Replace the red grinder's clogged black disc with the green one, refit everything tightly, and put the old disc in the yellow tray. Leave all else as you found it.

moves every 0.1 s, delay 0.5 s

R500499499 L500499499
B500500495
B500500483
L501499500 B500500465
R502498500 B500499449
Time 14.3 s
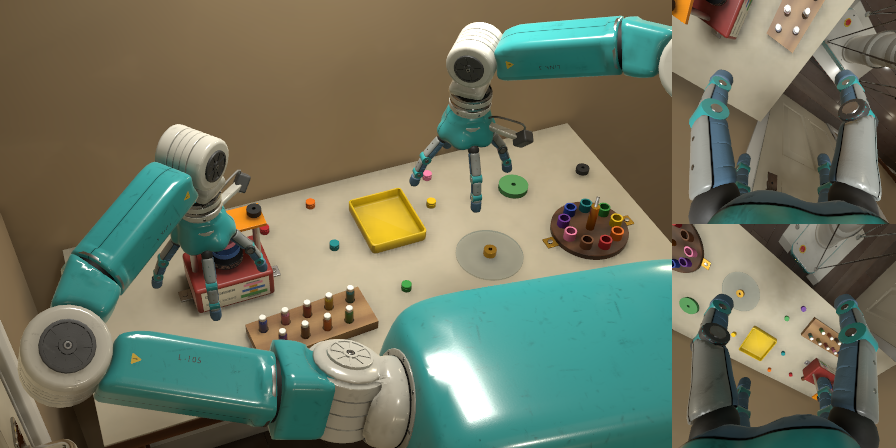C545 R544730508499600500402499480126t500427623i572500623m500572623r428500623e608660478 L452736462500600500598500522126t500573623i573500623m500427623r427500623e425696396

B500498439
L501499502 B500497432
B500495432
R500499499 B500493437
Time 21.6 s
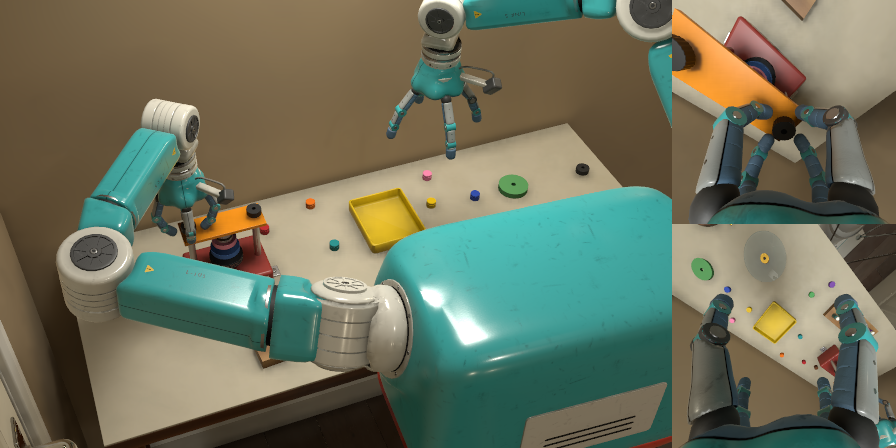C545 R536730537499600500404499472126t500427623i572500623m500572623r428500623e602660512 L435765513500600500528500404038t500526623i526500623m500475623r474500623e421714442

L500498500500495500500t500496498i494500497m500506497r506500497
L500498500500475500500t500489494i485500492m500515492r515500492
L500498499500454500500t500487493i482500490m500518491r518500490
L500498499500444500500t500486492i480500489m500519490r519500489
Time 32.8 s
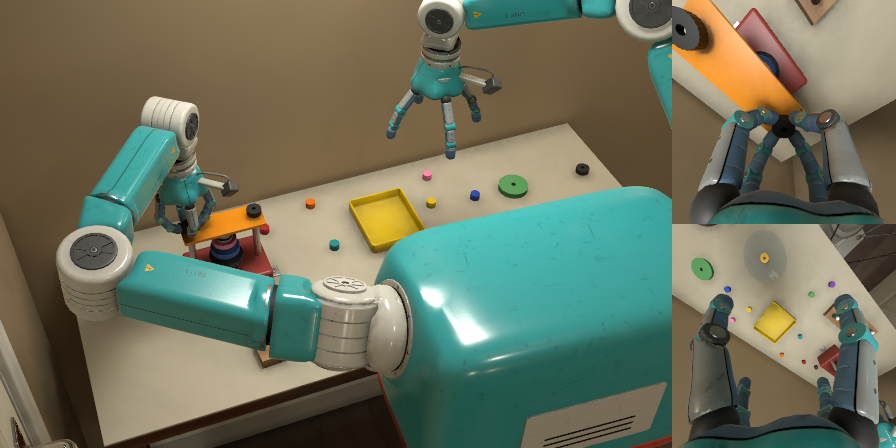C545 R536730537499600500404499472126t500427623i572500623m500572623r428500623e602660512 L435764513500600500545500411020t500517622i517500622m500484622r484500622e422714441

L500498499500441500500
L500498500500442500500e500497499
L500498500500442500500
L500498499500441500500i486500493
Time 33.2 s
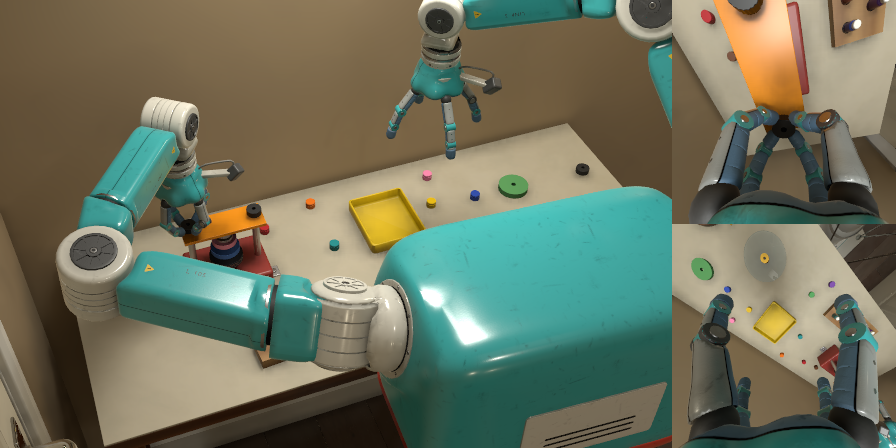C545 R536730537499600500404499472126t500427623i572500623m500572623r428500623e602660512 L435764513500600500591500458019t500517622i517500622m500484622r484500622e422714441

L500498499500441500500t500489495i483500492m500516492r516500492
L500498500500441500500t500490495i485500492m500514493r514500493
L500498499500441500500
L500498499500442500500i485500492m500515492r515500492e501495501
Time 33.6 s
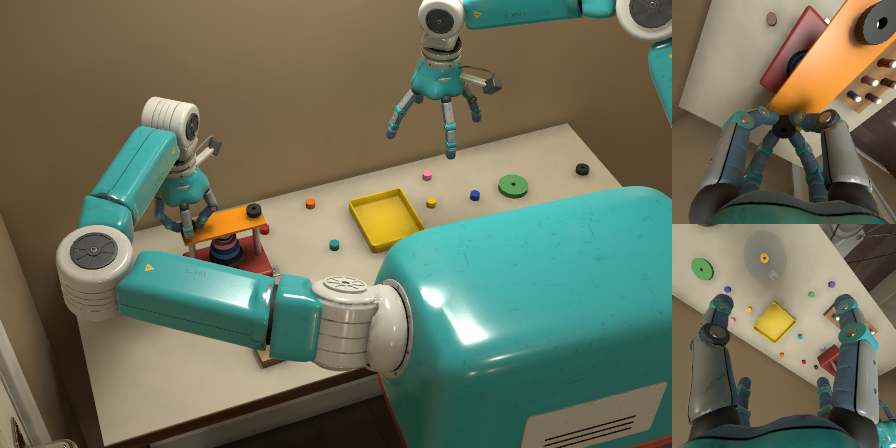C545 R536730537499600500404499472126t500427623i572500623m500572623r428500623e602659512 L435764513500600500591500542019t500517622i516500622m500484622r484500622e422713441

L500498499500442500500i486500493m500514493r514500493
L500498499500441500500
L500498499500441500500
L500498499500441500500
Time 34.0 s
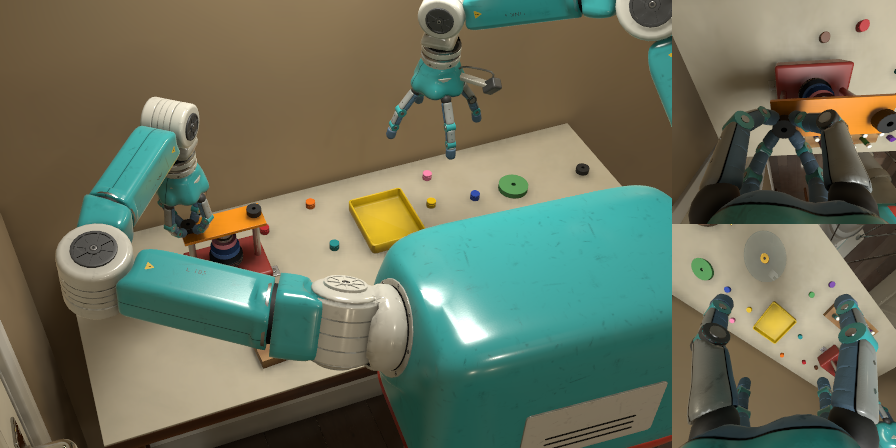C545 R536730537499600500404499472126t500427623i572500623m500572623r428500623e602659512 L435764513500600500514500599019t500516622i516500622m500484622r484500622e422713441

L500498499500441500500
L500498499499441499500
L500498499499441499500
L500498499500442500500
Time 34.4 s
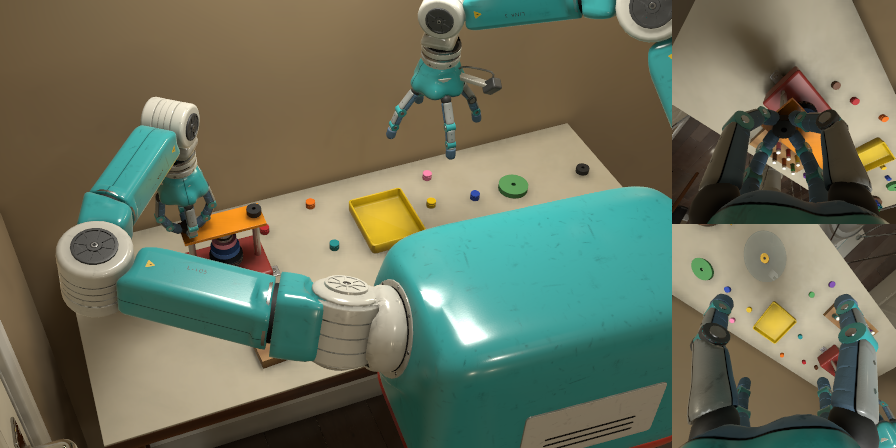C545 R536730537499600500404499472126t500427623i572500623m500572623r428500623e602660512 L435763513500600500442499582019t500516622i516500622m500484622r484500622e422711441

L500498499500442500500t500493497i489500495m500511495r511500495
L500498499500441500500t500498499i496500499m500504499r504500499e501494501
L500498499499449500500t500501500i501500500m500499500r499500500
L500499499500490500500t500502500i502500500m500498500r498500500
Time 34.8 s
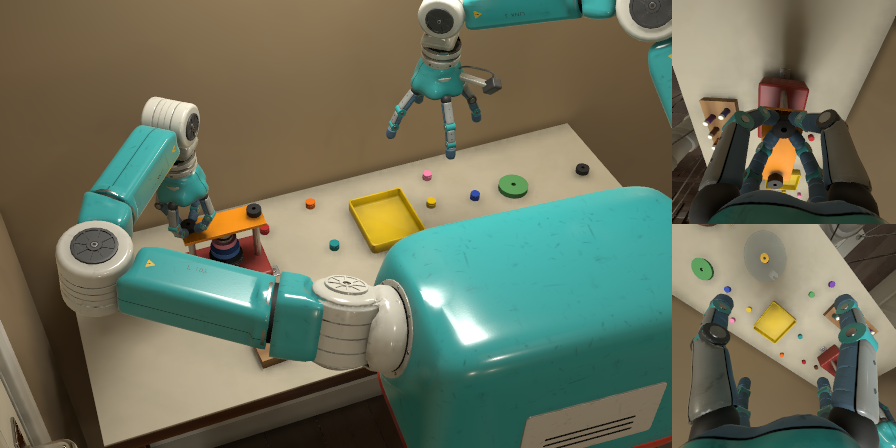C545 R536730537499600500404499472126t500427623i572500623m500572623r428500623e602660512 L435763513500600500400500507019t500516622i516500622m500484622r484500622e422711441

L501499499500533500500t500503499i503500499m500497499r497500499
L501499499500554500500t500503500r497500500
L501499499500559500500m500498500
L500498499501559500500i502500500m500498500r498500500
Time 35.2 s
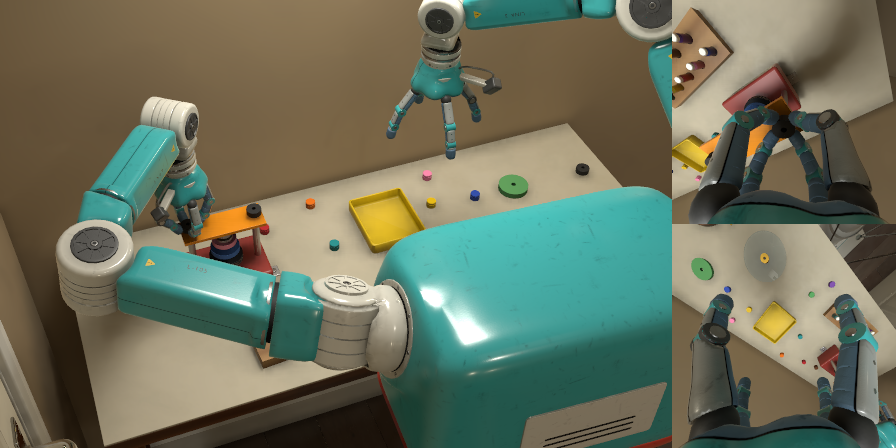C545 R536730537499600500404499472126t500427623i572500623m500572623r428500623e602660512 L435763513500600500429500430021t500517622i517500623m500483623r483500623e422709441

L500498499501558500500t500502501i502500501m500498501r498500501
L500499499500559500500i502500501m500498501r498500501
L500499500500559500500i502500501r498500501
L500499500501558500500t500501500m500499500
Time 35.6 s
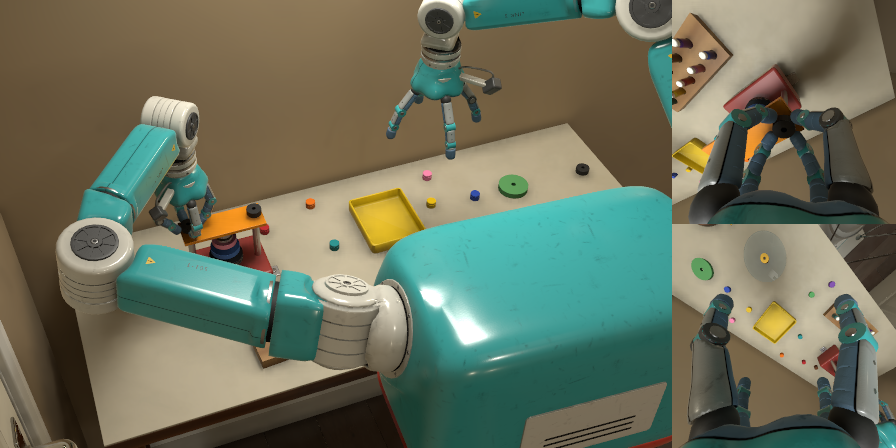C545 R536730537499600500404499472126t500427623i572500623m500572623r428500623e602660512 L435763513500600500405500469027t500520622i520500622m500480622r480500622e422710441

L500498499501559500500t500501500m500499500
L501498499501559500500e500499499
L501499499500558500500
L500499499500558501500
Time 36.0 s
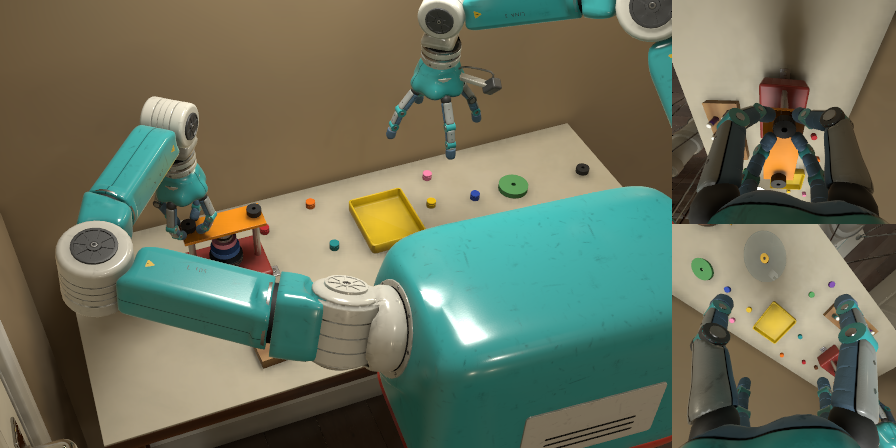C545 R536730537499600500404499472126t500427623i572500623m500572623r428500623e602660512 L435763513500600500415500553031t500522623i522500623m500478623r478500623e422712441

L500499500501558500500
L500499499501559500500
L500498499500559500500
L501498499500559500500e500500500
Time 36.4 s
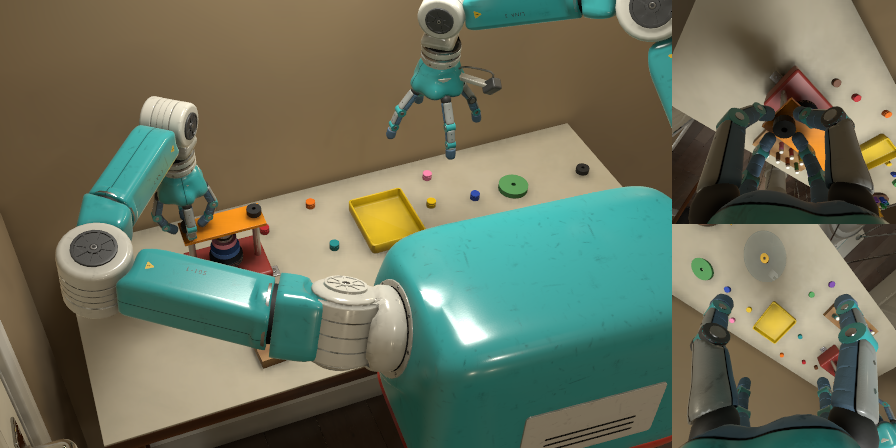C545 R536730537499600500404499472126t500427623i572500623m500572623r428500623e602660512 L435763513500600500497500600032t500523623i523500623m500477623r477500623e422712441

L501499500500559500500
L500498499501558500500
L500498499501558500500
L500499499500558500500
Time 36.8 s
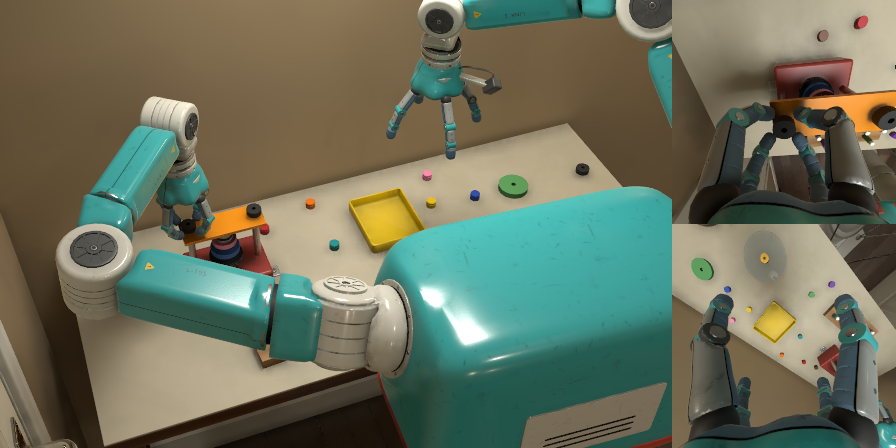C545 R536730537499600500404499472126t500427623i572500623m500572623r428500623e602660512 L434763513500600500567500574032t500523623i523500623m500477623r477500623e422713441

L501499500500558500500t500496500i496500500m500504500r505500500
L500499500501558500500t500495500i495500500m500505500e500498499
L500499499501555500500t500495500i495500500m500505500r506500500
L500498499500534500500t500499500i498500500m500501500r502500500
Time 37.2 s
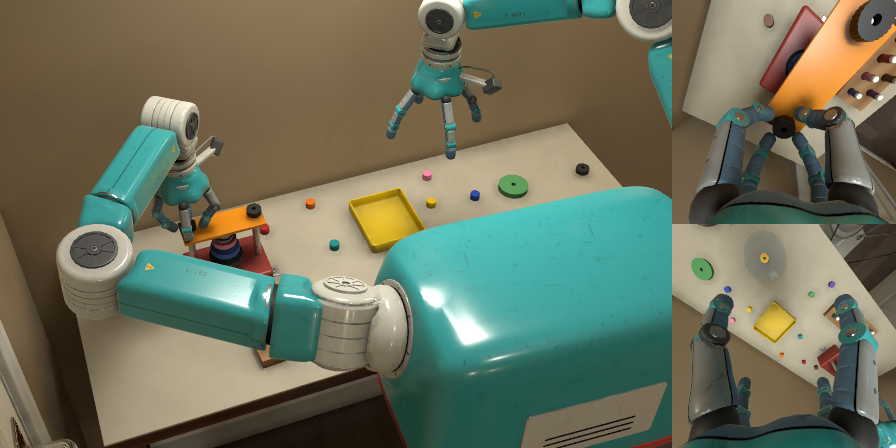C545 R536730537499600500404499472126t500427623i572500623m500572623r428500623e602660512 L435763513500600500600500496032t500523623i523500623m500477623r477500623e422713441

L500499499500513500500t500495498i492500497m500507497r508500497
Lt500490495i485500492m500514493r515500492
Lt500487493i481500489m500519490r519500489
L501498499500495501500i481500489r519500489
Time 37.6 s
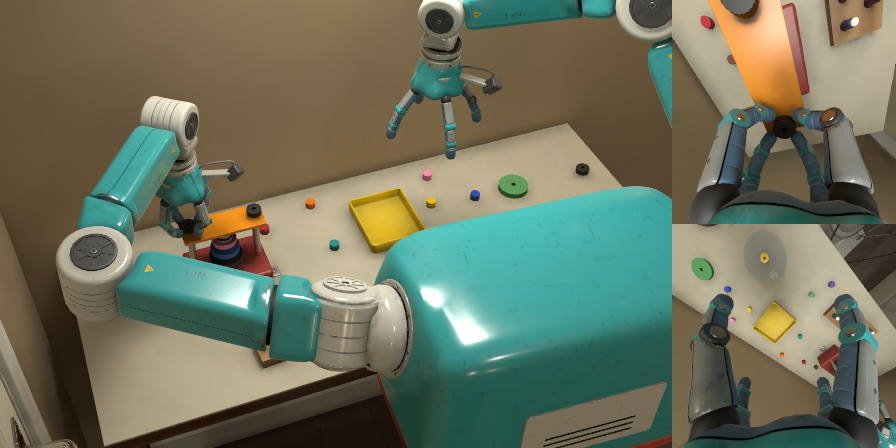C545 R536730537499600500404499472126t500427623i572500623m500572623r428500623e602659512 L435763513500600501562500422026t500519623i520500623m500480623r481500623e422713441

L501498499500475501500t500488494
L500497499500454500500
L500497499500444500500t500488494i481500490m500518490r519500489
L501497499500442500500
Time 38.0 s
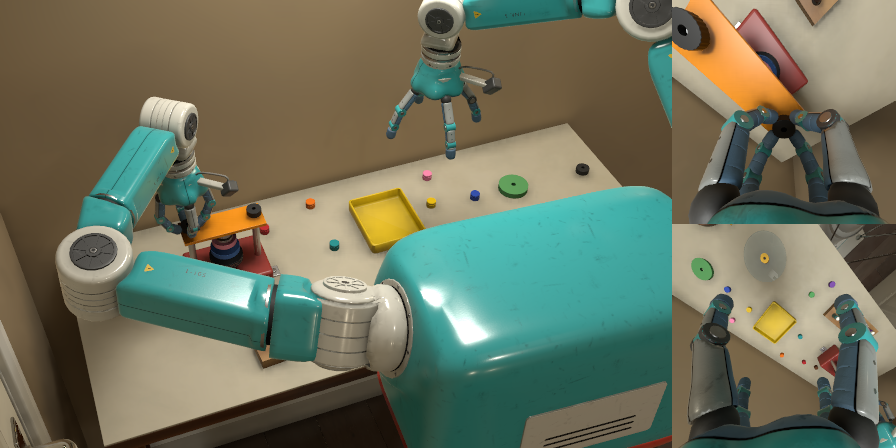C545 R536730537499600500404499472126t500427623i572500623m500572623r428500623e602660512 L435764513500600500544500410020t500517622i517500623m500483622r484500623e421714441

L501497499500441500500t500487493i480500489r520500489
L500497499500441500500m500519489r520500488
L500497499500441500500
L500498499500441500500e500497499
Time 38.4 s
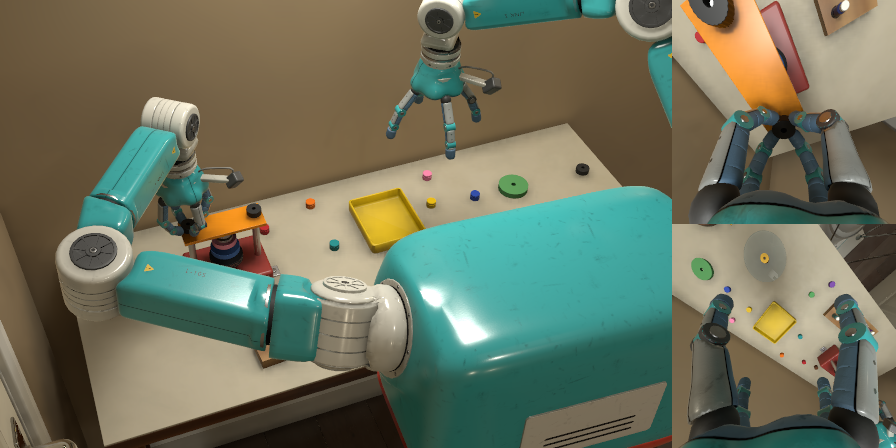C545 R536730537499600500404499472126t500427623i572500623m500572623r428500623e602660512 L435764513500600500579500439019t500516622i517500622m500484622r484500622e422713441

L500497499500441500500
L500497499500442500500
L500498499500442500500
L500497499500441500500
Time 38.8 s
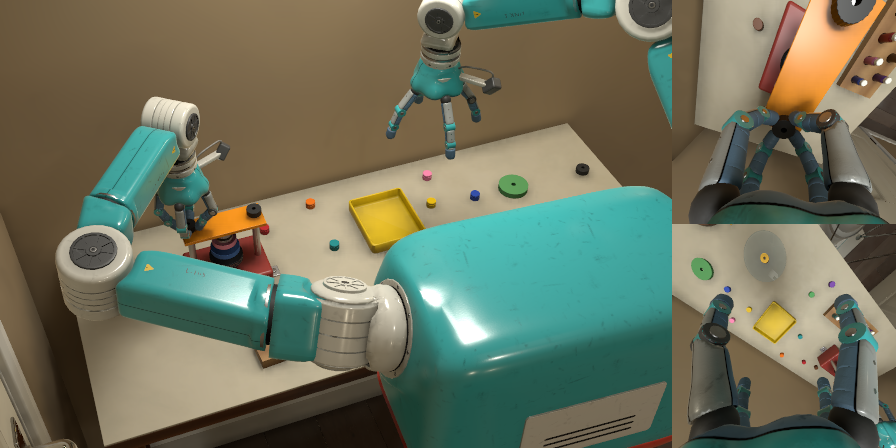C545 R536730537499600500404499472126t500427623i572500623m500572623r428500623e602660512 L435764513499600500595501532019t500516622i517500622m500484622r484500622e422713441

L500497499500440500500
L500498499500441500500e501494500
L500497499500441500500
L500497499500442500500
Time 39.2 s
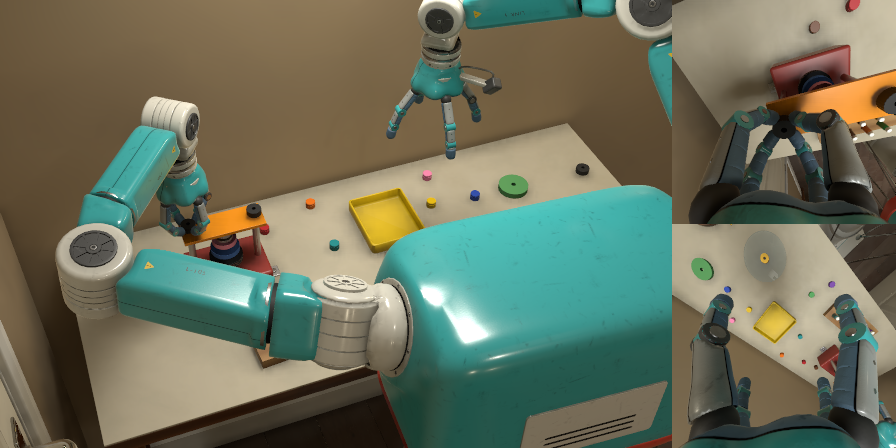C545 R536730537499600500404499472126t500427623i572500623m500572623r428500623e602659512 L435764513500600500546500589019t500516622i516500622m500484622r484500622e422712441

L500498499500441500500
L500497499500441500500
L500497499499441500500
L500497499499441500500
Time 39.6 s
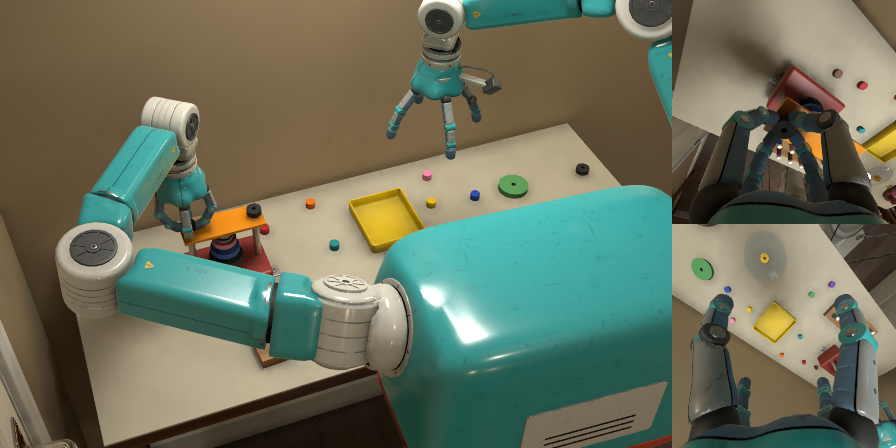C545 R536730537499600500404499472126t500427623i572500623m500572623r428500623e602660512 L435764513500600500461500592019t500516622i516500622m500484622r484500622e422711441

L500497499500441500500
L500498499500442500500t500490495i485500492m500515493r516500492
L500498499500441500500t500497499i495500498m500505498r505500498
L500497499500449500500t500501500i501500500m500499500r499500500
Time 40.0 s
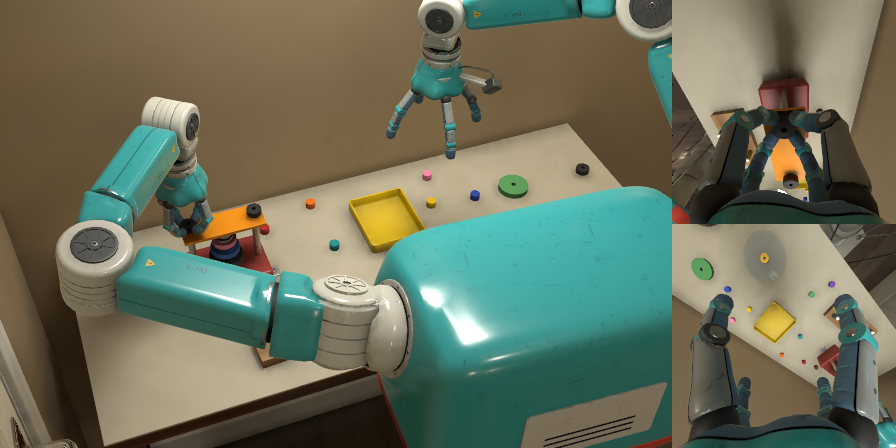C545 R536730537499600500404499472126t500427623i572500623m500572623r428500623e602660512 L435763513500600500404500530019t500516622i516500622m500484622r484500622e422711441

L501498499500490500500t500502500i502500500m500498500r498500500
L501498499500534500500t500503500i503500500m500497500r497500500
L501498499500554500500e500498499
L500499499500558500500i502500500
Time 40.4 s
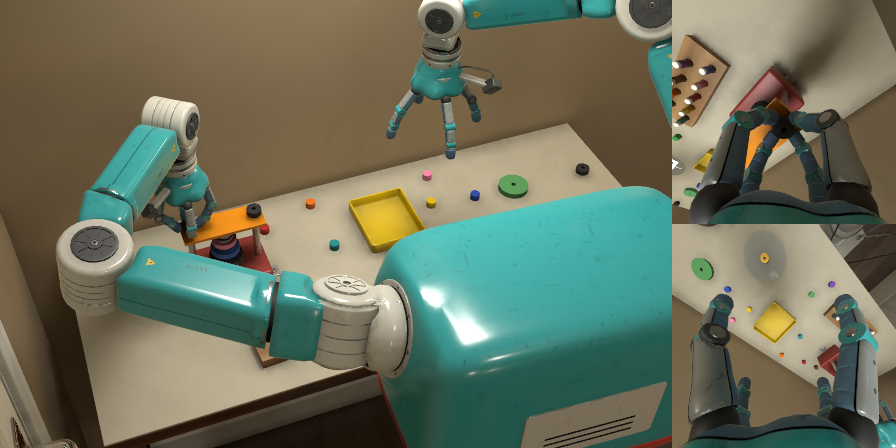C545 R536730537499600500404499472126t500427623i572500623m500572623r428500623e602660512 L435763513500600500416500446019t500516622i517500622m500484622r484500622e422711441

L500499499500559500500r498500500
L500499499500559500500t500502500i502500500m500498500r497500500
L500499499501559500500m500498500
L501499499501559500500m500498500
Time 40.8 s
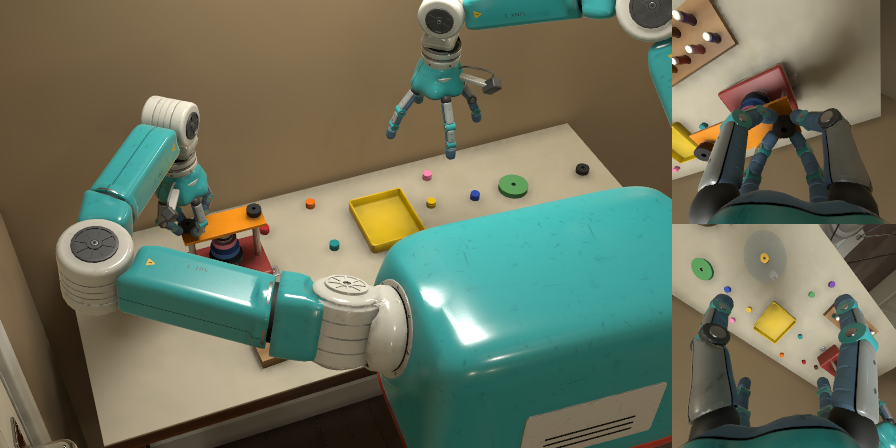C545 R536730537499600500404499472126t500427623i572500623m500572623r428500623e602660512 L435763513500600500414500449025t500519622i519500623m500481622r481500623e422710441

L501499499500559500500t500501500i501500500
L500498500500558500500t500501501m500499501
L500498500501558500500
L500499499501559500500r499500500e500498498
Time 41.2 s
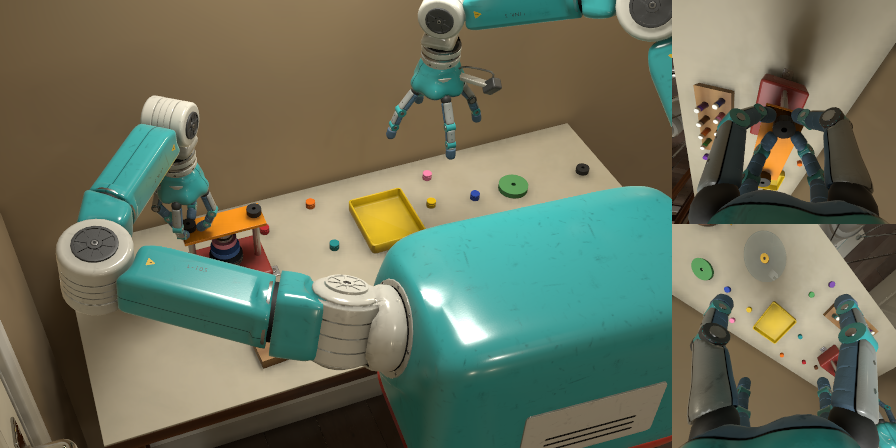C545 R536730537499600500404499472126t500427623i572500623m500572623r428500623e602659512 L435763513500600500406500533029t500521623i521500623m500479622r479500623e422711441

L501499499500558500500
L501498499500559500500
L500498499500559500500
L500499499501558500500
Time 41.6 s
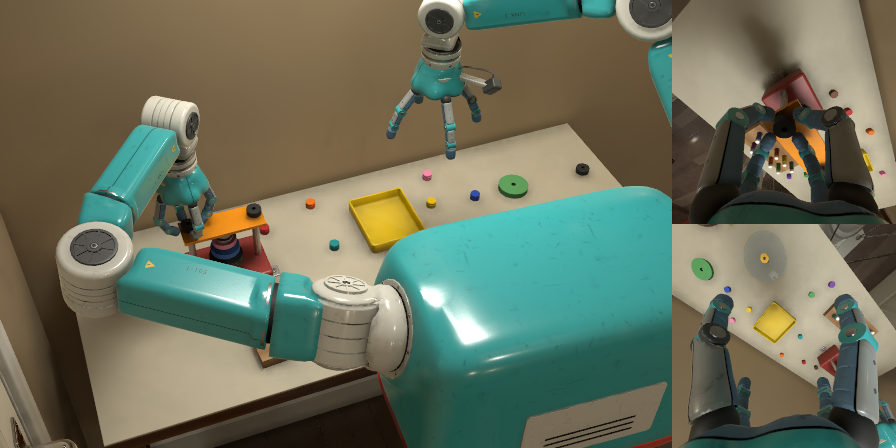C545 R536730537499600500404499472126t500427623i572500623m500572623r428500623e602659512 L435763513500600500465500594032t500523623i522500623m500477623r478500623e422712441

L500499499501559500500
L500499499500559500500
L500498500500559500500
L501499500500559500500e500498499
